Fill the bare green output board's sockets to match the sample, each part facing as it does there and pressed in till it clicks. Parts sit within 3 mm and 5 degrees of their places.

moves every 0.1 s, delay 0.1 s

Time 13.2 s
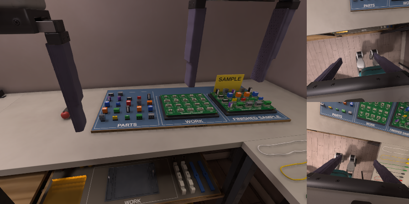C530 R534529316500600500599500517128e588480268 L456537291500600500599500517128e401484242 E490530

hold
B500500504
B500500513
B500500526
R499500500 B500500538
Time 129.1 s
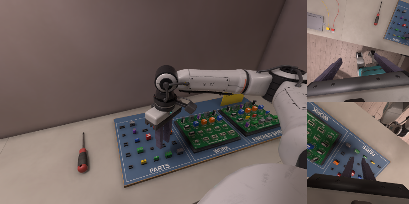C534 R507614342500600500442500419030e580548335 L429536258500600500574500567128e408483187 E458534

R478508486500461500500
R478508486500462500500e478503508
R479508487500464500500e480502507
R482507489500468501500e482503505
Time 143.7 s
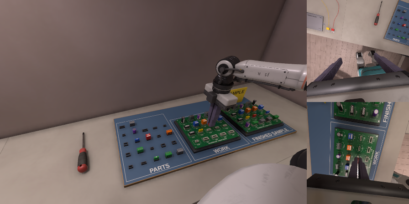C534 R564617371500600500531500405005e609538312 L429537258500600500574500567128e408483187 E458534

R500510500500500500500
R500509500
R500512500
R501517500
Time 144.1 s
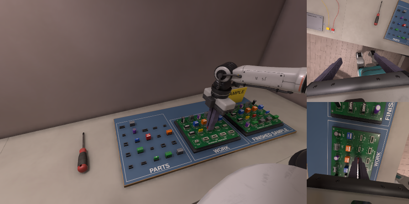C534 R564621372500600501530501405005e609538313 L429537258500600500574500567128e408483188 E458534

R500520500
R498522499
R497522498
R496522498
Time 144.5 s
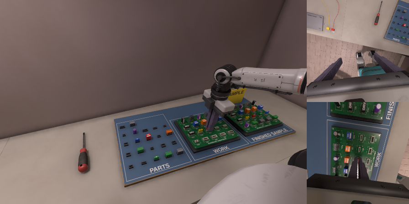C534 R564622373500600502530502405005e609539315 L429537258500600500574500567128e408483188 E458534

R497522498
R500503503499500500500
hold
hold
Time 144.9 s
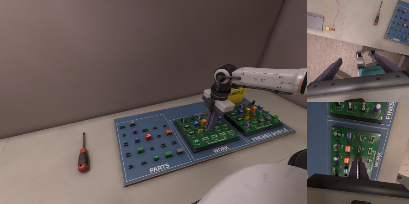C534 R564621371500600500530500405005e608538313 L429537258500600500574500567128e408483187 E458534

L500500500
hold
R500503502
R500502502
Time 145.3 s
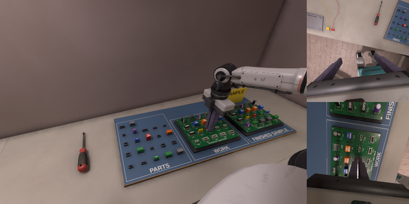C534 R564622372500600500530500405005e608538313 L429537258500600500574500567128e408483187 E458534

R500501501
R500500501
hold
R500499500 L500500500
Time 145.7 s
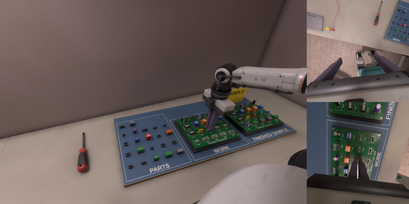C534 R564622371500600500530500405005e609538313 L429537258500600500574500567128e408483187 E458534

R500498500501499500500
hold
hold
R500498500500500500525
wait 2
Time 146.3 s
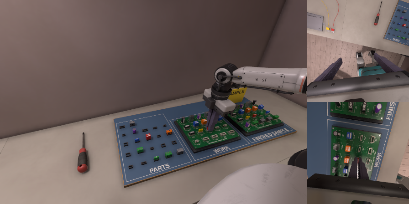C534 R564622371500600501531501405005e609538312 L429537258500600500574500567128e408483187 E458534

hold
R500499500
hold
R500499500
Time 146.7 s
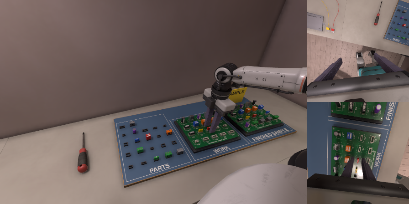C534 R564621371500600501531501405030e609538313 L429537258500600500574500567128e408483187 E458534

R500493499
R498487498
R494483497
R487483493
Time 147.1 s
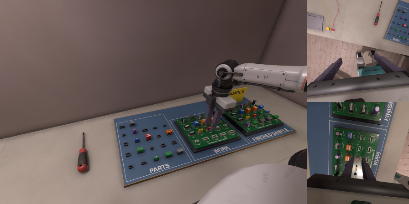C534 R562615370500600501531501405030e609538312 L429537258500600500574500567128e408483187 E458534

R476488487
R467494481
R461496477
R458497475
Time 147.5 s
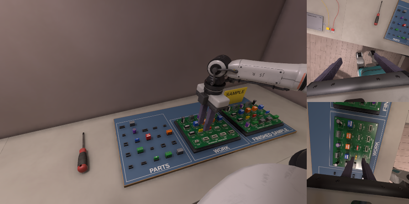C534 R549612363500600501531501405030e607539315 L429537258500600500574500567128e408483187 E458534

R456499475
R456502475
R456504475
R456507474
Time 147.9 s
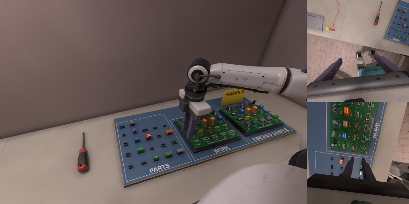C534 R529613352500600501531501405030e599544323 L429537258500600500574500567128e408483187 E458534

R455510475e472512522
R457511476
R461511478
R468511480
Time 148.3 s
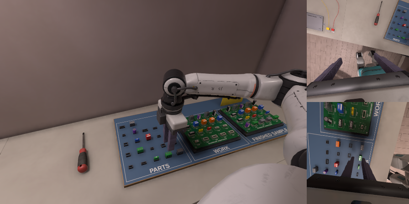C534 R509618340500600501531501405030e585550332 L429537258500600500574500567128e408483187 E458534

R476508486
R485505492
R493503496
hold
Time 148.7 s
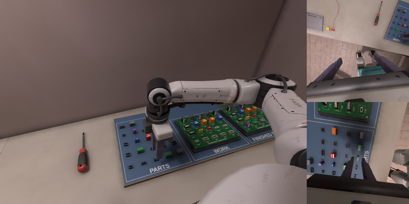C534 R503620337500600501531501405030e578553335 L429537258500600500574500567128e408483187 E458534

hold
R500509501
R500517501
R500518500
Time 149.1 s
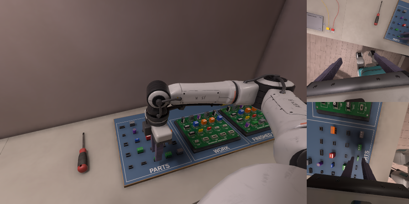C534 R503625337500600501531501405030e578554335 L429537258500600500574500567128e408483187 E458534

R500513499
R500506500
hold
hold
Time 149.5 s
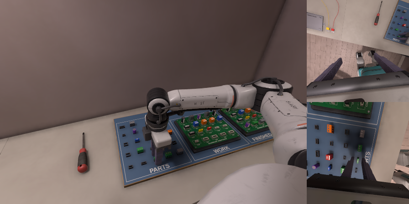C534 R503627337500600501531501405030e578555335 L429537258500600500574500567128e408483187 E458534

R500500500500500500470
hold
hold
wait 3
R500499500
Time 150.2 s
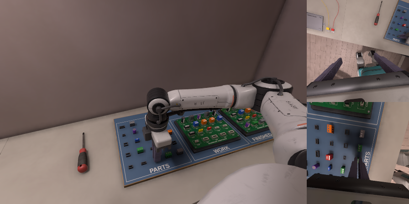C534 R503627337500600501531501405005e578555335 L429537258500600500574500567128e408483187 E458534

R500494500
R501487501
R505478503
R511473506
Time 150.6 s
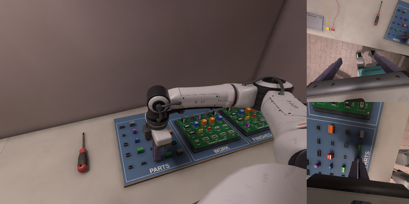C534 R504621338500600501531501405005e580553335 L429537258500600500574500567128e408483187 E458534

R521478511
R530486516
R538490520
R543490523
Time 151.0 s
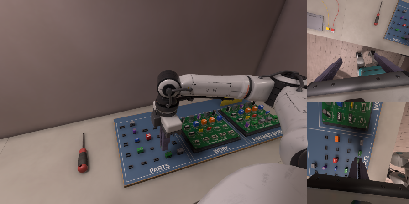C534 R514614343500600501531501405005e591547329 L429537258500600500574500567128e408483187 E458534

R544490524
R544492524
R545494524
R544496524
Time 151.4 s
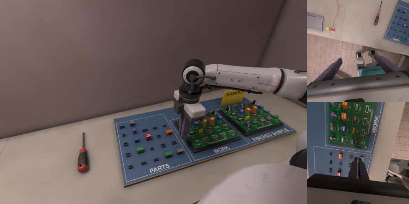C534 R534611353499600501531501405005e603541319 L429537258500600500574500567128e408483187 E458534

R544498524
R545500524
R544502524
R544504523e508498490
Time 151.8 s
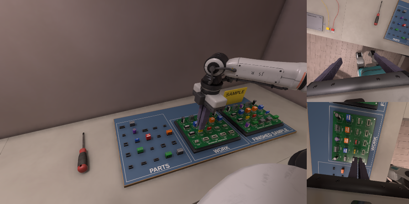C534 R554610364499600501531501405005e609537312 L429537258500600500574500567128e408483187 E458534

R541505522
R536504520
R527503514
R517502510
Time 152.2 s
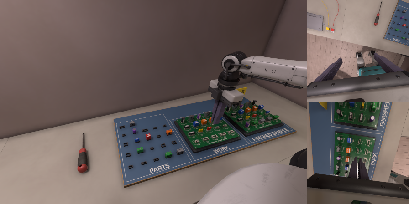C534 R571612373499600501531501405005e611536309 L429537258500600500574500567128e408483187 E458534

R509502505
hold
hold
hold
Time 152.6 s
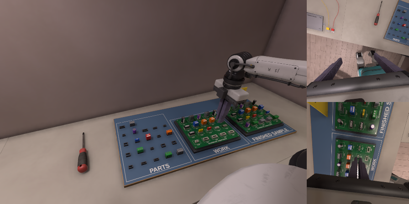C534 R574612375500600501531501405005e611536309 L429537258500600500574500567128e408483187 E458534

hold
R500510500
R500519499499500500500
R500518500
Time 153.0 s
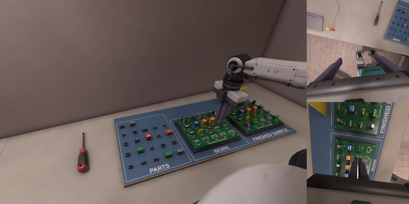C534 R574616375500600500531500405005e611537310 L429537258500600500574500567128e408483187 E458534

R499513500
R499510500
R500509500
R501511500
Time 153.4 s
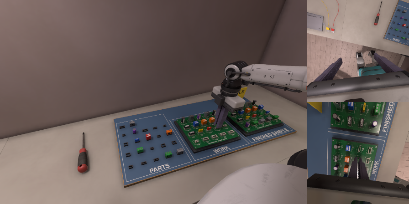C534 R574621375500600500531500405005e610537311 L429537258500600500574500567128e408483187 E458534

R501516500
R500519500
R498519499
R497520499
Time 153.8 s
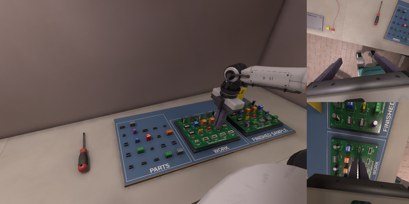C534 R574622376500600502530501405005e610537312 L429537258500600500574500567128e408483188 E458534

R496520498
R497520499
R498519499
R499511500
R500504500
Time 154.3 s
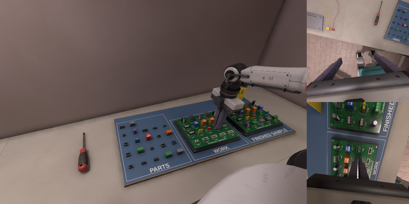C534 R574622375500600501530501405005e610537311 L429537258500600500574500567128e408483188 E458534

R500501500
R500499500
hold
hold
R501498500 L500500500
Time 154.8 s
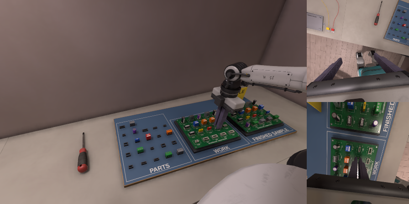C534 R574622374500600500531500405005e610537311 L429537258500600500574500567128e408483187 E458534

hold
R500498500500500500525
hold
hold
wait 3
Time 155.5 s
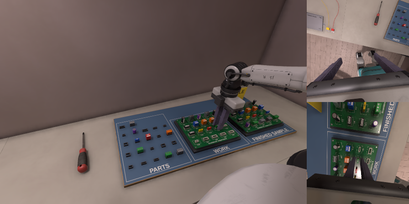C534 R574621375500600500531500405030e610537311 L429537258500600500574500567128e408483187 E458534

R500498500
R500492500
R497486499
R492483498
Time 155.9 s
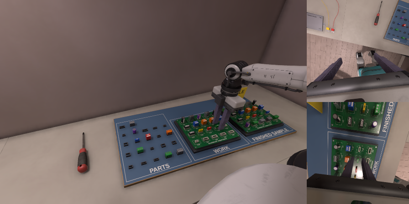C534 R574619375500600500531500405030e610536310 L429537258500600500574500567128e408483187 E458534

R482485497
R471491495
R460495494
R454496492
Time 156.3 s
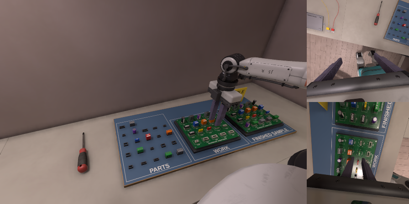C534 R564613373500600500531500405030e608538314 L429537258500600500574500567128e408483187 E458534

R451497492
R450498492
R449499491
R449500491
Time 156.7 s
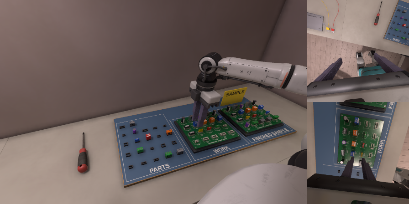C534 R542612369500600500531500405030e599544323 L429537258500600500574500567128e408483187 E458534

R450502491e472510522
R450504492
R450505492
R450507491
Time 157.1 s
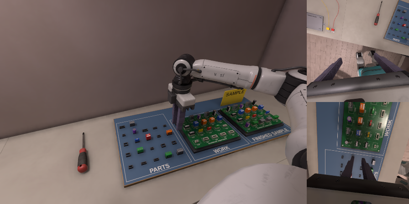C534 R520613366500600500531500405030e585549333 L429537258500600500574500567128e408483187 E458534

R449508492
R450509491
R452510491
R456510493
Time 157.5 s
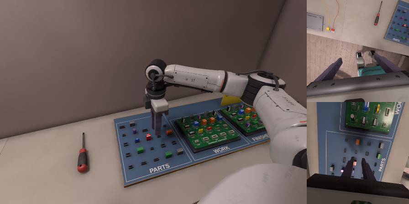C534 R498616362500600500531500405030e566554339 L429537258500600500574500567128e408483187 E458534

R464508494
R475506496
R485503498
R494501499
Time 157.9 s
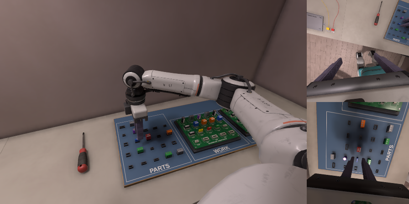C534 R484620360500600500531500405030e556556341 L429537258500600500574500567128e408483187 E458534

hold
hold
R500510500
R500518500
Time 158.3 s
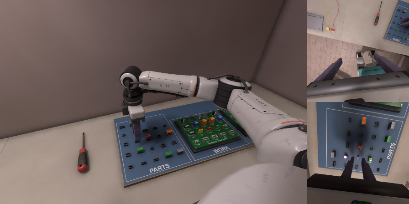C534 R483620360500600500531500405030e556557341 L429537258500600500574500567128e408483187 E458534

R501518500
R500512500
R500507500
hold
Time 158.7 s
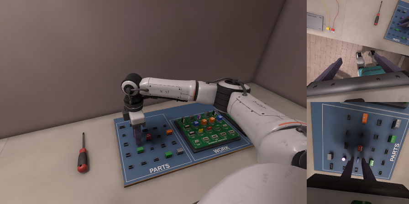C534 R483627360500600500531500405030e556559340 L429537258500600500574500567128e408483187 E458534

hold
R500499500500500500470
hold
R500500500
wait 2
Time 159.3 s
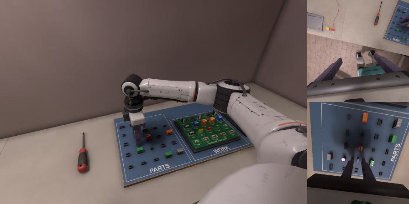C534 R483627360500600500531500405009e556559340 L429537258500600500574500567128e408483187 E458534

hold
R500499500
R500494500
R500487500
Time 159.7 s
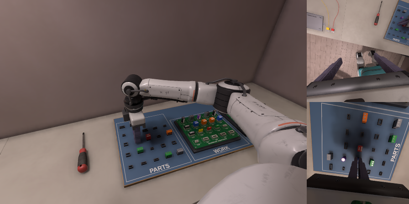C534 R483626360500600500531500405005e556559340 L429537258500600500574500567128e408483187 E458534

R505478501
R512473502
R523479504
R534489506
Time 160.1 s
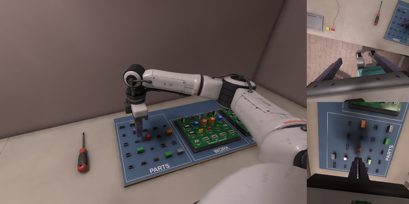C534 R489617361500600501531501405005e561555340 L429537258500600500574500567128e408483187 E458534

R543492508 L500500500
R548491509
R550491509
R550492509
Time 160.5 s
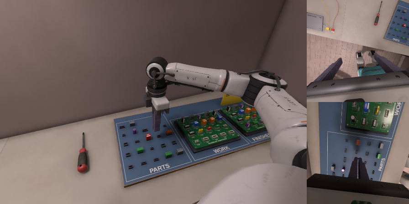C534 R512612365499600500531501405005e578551335 L429537258500600500574500567128e408483187 E458534

R550494510
R550495510
R550496509
R550497509
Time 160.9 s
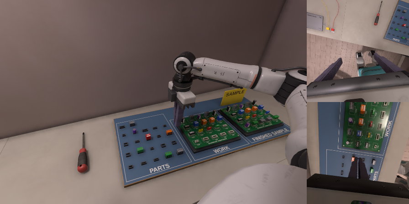C534 R531610368500600500531500405005e594546327 L429537258500600500574500567128e408483187 E458534

R550498509
R549499509
R550501510
R550502510
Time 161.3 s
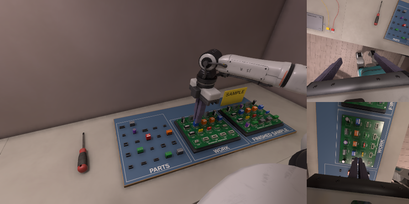C534 R553610372500600500531500405005e605540317 L429537258500600500574500567128e408483187 E458534

R550503510
R549504509e513496485
R545504508e511497485
R540503508
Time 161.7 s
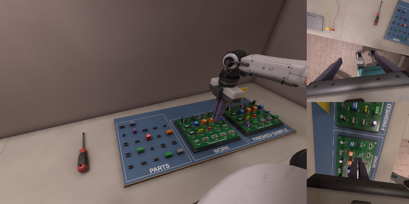C534 R574611376499600500531500405005e610537310 L429537258500600500574500567128e408483187 E458534

R531503506
R520502504
R510501502
hold
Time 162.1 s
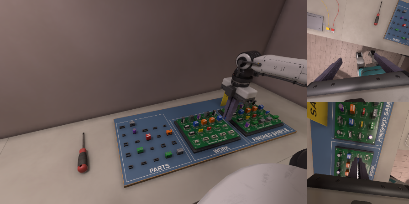C534 R584612378500600500531500405005e612536308 L429537258500600500574500567128e408483187 E458534

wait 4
R499500500
hold
hold
hold
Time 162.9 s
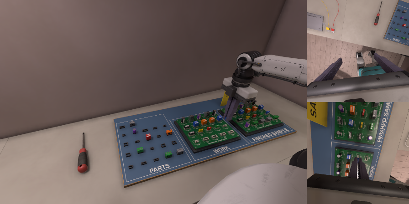C534 R584612378500600500531500405005e612536309 L429537258500600500574500567128e408483187 E458534

R500510499
R500519499
R500519500
R501513500
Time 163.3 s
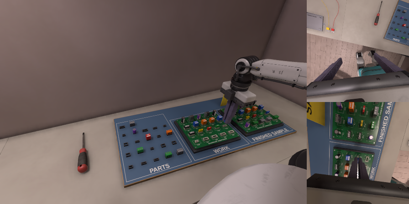C534 R584618378500600500531500405005e611536309 L429537258500600500574500567128e408483187 E458534

R501510500
R500508500
R500511500
R501516500500500500500
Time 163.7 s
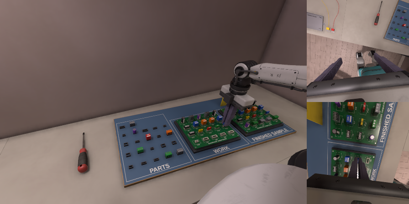C534 R584621379500600501531501405005e611537310 L429537258500600500574500567128e408483188 E458534

R500521500
R498525499
R496523498
R494520498
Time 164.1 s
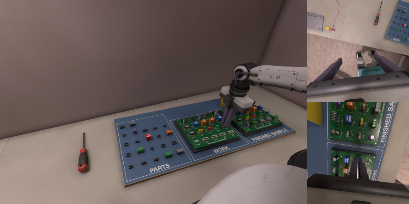C534 R585622379500600502530502405005e611537311 L429537258500600500574500567128e408483188 E458534

R496520498
R497519499
R499511499
R499504499
R499500500
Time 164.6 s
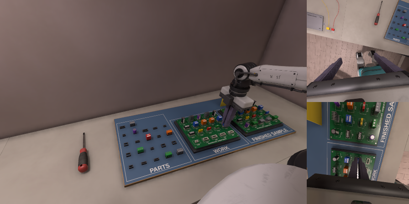C534 R584622378500600501530501405005e611536310 L429537258500600500574500567128e408483187 E458534

R499499500
R499498500
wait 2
R499498500500500500525
hold
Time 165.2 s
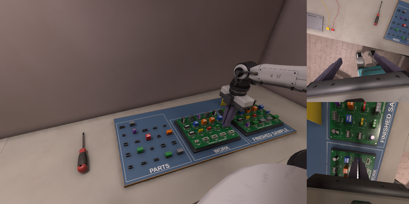C534 R584622378500600500531500405005e611536310 L429537258500600500574500567128e408483187 E458534

hold
hold
hold
hold
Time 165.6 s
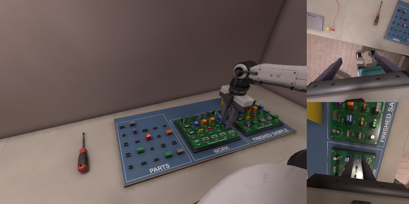C534 R584621378500600500531500405030e611536310 L429537258500600500574500567128e408483187 E458534

R501497500
R501492499
R497486499
R491483500
R482485500
